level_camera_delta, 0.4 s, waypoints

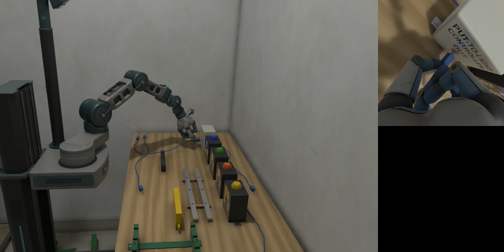R 52 713 1731, 47 88 5, 11 -1 -99, 5, tips 0 -12 157, -23 0 99, 0 12 158, 10 0 138. Base. Camera 770, 1 34 94, 100 -4 0

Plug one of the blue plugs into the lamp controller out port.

R520498501501500499495t500501501i500500500m500497499r502500499 B500500500
